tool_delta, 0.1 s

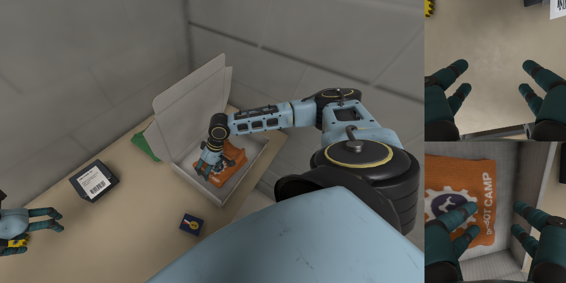R -16 604 287, -18 96 -22, -60 -29 -75, 44, tips 18 -30 131, 19 30 131, -19 30 131, -19 -30 131. L -467 508 59, 0 100 0, 83 0 56, 69, tips 18 43 131, 19 -42 131, -19 -43 131, -19 42 131. Base. Head -34 54. Camera 669, 0 81 58, 100 0 0

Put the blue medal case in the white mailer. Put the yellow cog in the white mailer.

R500484485508500500505t500498500i500502500m500502500r500497500 L500500500500500500501t500500500i500500500r500500500 B500500500
